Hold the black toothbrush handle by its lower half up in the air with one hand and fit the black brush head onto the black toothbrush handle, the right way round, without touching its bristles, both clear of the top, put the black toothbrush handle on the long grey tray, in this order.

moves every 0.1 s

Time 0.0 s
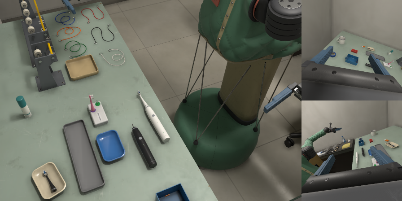C550 R446639476553511416416517449110e442698626 L569634344418530450447497585110e733626411

R501499501500500500460 L501498502500500500460
R500499498501500501460 L498500503502500500460
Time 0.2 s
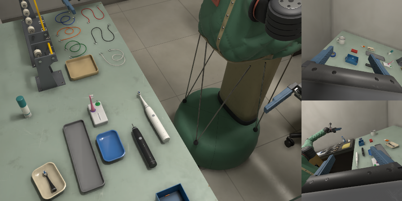C550 R446639475553511416415517449104e442698626 L569634344418530450447497585098e733626411

R499500492502500502460 L494503504504500500460
R497501481503500504460 L487508506509499499460
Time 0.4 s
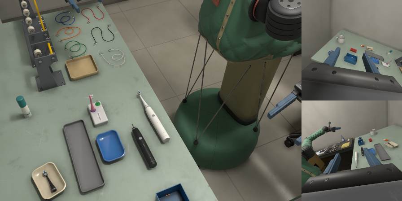C550 R446639474553513416415516449071e441697624 L567635345418531451447495585069e732625409

R495504469506499506460 L481513508514498499475
R493506462508499507473 L476517510517497499500e480502462
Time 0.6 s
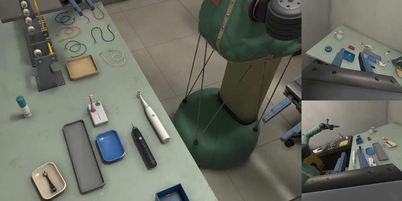C550 R444640465553521418415515449026e438694618 L562639347420539454445484582044e729624404

R494507459508500508500 L474519511518497498500e476504458
R494507459508500508500 L474519513518496498500
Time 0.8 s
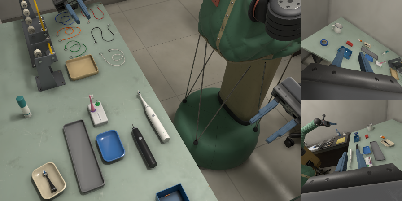C550 R442642456552529419414513450026e434690610 L556643349422546458443474578044e725625396

R493509459508499508500 L475519514519495498500
R493510459508499509500 L474519514519495497500
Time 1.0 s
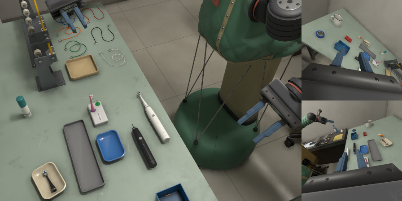C550 R441644448551534421414512450026e430686600 L552647351424552461440466573044e719626388

R493512459508500509500 L474519512518495497500
R493513459509500509500 L474520512518494497500
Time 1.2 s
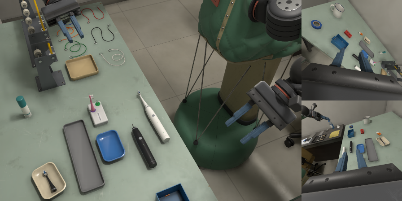C550 R439648437549544425414509450026e428682591 L545653354427560467436457563044e713626380

R493514459509499508500 L475520513518493496500
R493515459508499508500 L475521513517493495500e459517457
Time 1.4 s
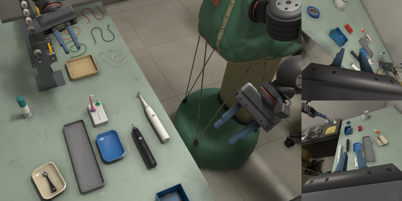C550 R437651428547552429414508449026e426678582 L539657357431567472431451553044e705628372

R493517459508499509500 L474521513517492495500e457519458
R493518459509499509500 L474521513517492495500
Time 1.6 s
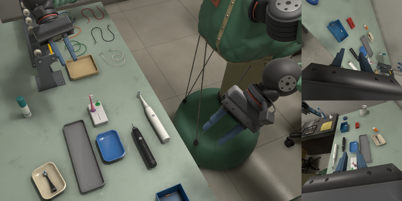C550 R435654421545558432414506449026e425674573 L535661359434571475427449546044e697632364

R493518460509499508500 L475521513516491495500
R492520459508499508500 L474521514516491494500
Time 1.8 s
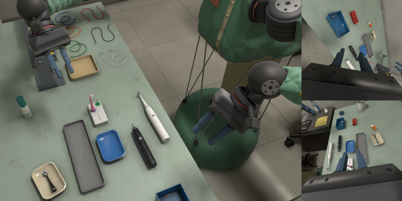C550 R433660409542566438415505448026e425670563 L528668362440578482421447531044e688635357

R492522460508499508500 L475521513516491494500
R493523460509499508500 L475521512515490494500
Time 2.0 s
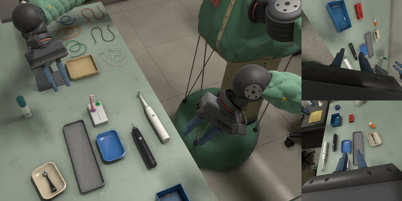C550 R431665400539572443415504447026e426667553 L523673364445583487417448519044e679639351

R493524459509499509500 L475522514515490493500
R492525460508499509500 L475522513514490492500
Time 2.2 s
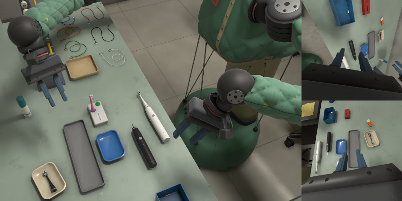C550 R429671391535578448416503446026e428663542 L517678367451587493413452507044e669643346

R492526460508498508500 L475522513514489492500
R493528459509498508500 L474523514514489492500
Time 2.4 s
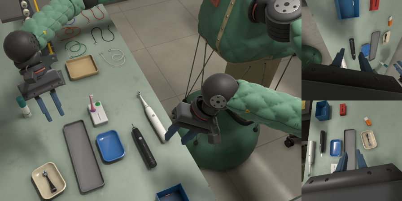C550 R427677382532583455416502445026e431661532 L512683369457590498410457495044e659648342

R493529459509498508500 L475523513513489491500
R493531459508498508500 L476524513512488491500
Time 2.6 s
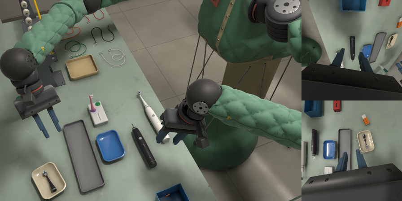C550 R425682375529587460417502444026e436658520 L507687372462593503408463486044e649653339

R492531460508499508500 L476524513512488491500e453520490
R493530463508499507500 L477522513511489491500
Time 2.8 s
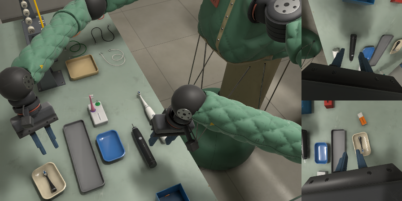C550 R423689366525591466418501443026e442655507 L502693374469595508408471475044e640657337

R494529465507498507500 L479519512510490491500
R495525471506498506500 L483516510508491492500
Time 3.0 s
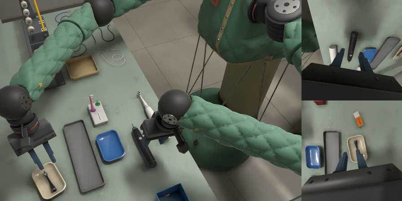C550 R421698356521594473419501441026e451654494 L496699377476596514408482464044e632661336

R497516481504499505500 L488511507505494494500
R498509490503500504500 L492506506503497497500
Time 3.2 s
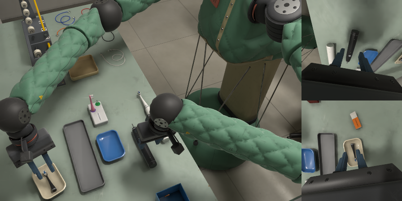C550 R420701352518595476419501441026e459652485 L494701378479596516409487460044e626663335

R499504498 L497501504501499499500
hold
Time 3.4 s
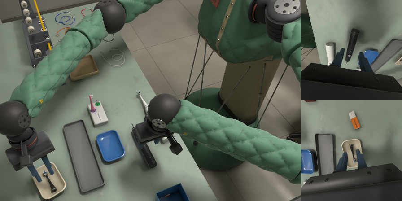C550 R420702352517596477419500441026e462651481 L494702379480596517409488460044e625664335

L500498501
hold
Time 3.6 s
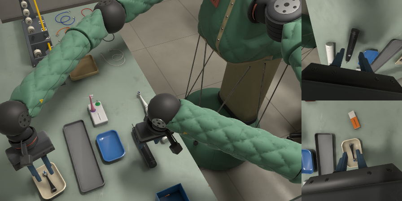C550 R420702352517596477419500441026e462651482 L493702379480596517409488460044e625664335

hold
hold
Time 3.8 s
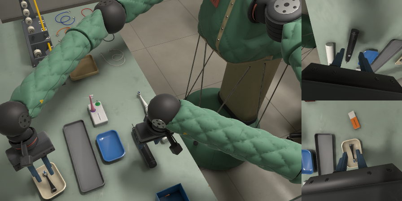C550 R420702351517596477419500441026e462651481 L494702378479596517409488460044e625664335

hold
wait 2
R502498503
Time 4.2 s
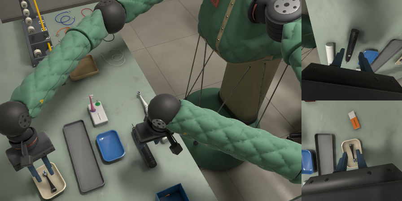C550 R420702351517596477419500441026e462652481 L494702378479596517409488460044e625664335

L500498502
L500497503
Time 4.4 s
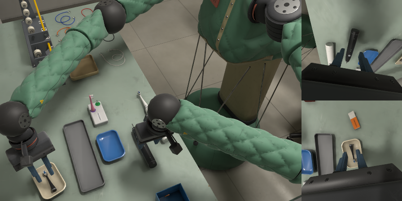C550 R420702351517596477419500441026e462652481 L493702378479596517409488460044e625664335

hold
R502497504
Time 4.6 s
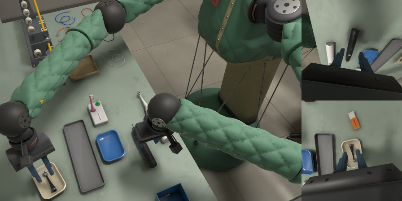C550 R420702351517596477419500441026e462652481 L493701379479596517409488460044e625664335

hold
hold
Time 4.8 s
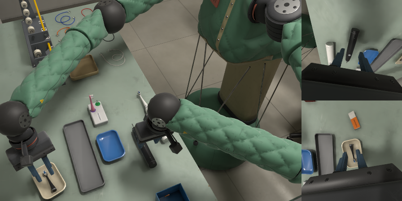C550 R420702352517596477419500441026e462651481 L493701379479596517409488460044e625664335

R503503503 L500503501
R504510502 L499510501
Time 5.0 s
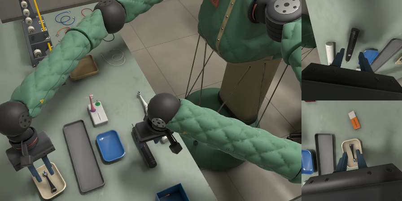C550 R420702351517596477419500441026e462652482 L493702379479596517409488460044e625664335

R504518501 L498519501
R505523501 L497524502
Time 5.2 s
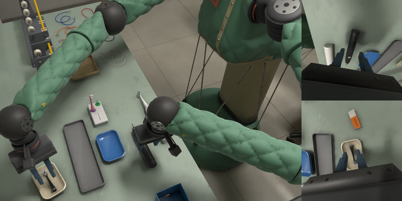C550 R420705351517596477419500441026e463654481 L493705379480596517409488460044e625665335

R505523502 L498523502
R504517502499500500500 L499518502500500500500
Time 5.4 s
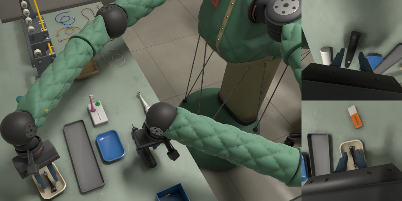C550 R421712351517596477419500441026e464657480 L492712379480596517409488460044e624667336

R503510503 L500511502
R502504504 L500505502
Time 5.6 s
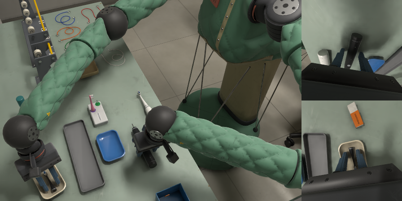C550 R421715350518596476419500441026e464658481 L492715379480596517409488460044e624668336

hold
R502498503
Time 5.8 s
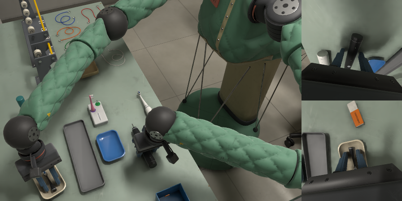C550 R421716351517596476419500441026e464659481 L492715379480596517409488460044e624668336

R502498503500500500474 L500499501500500500460
L500499501500500500460
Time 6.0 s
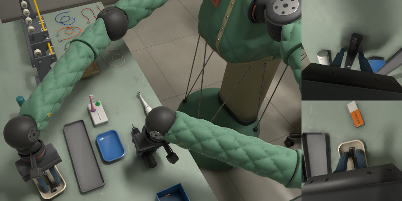C550 R421716350518596476419500441026e464659480 L492715379480596517409488460044e624669336

L501498501500500500460
L501498501500500500464
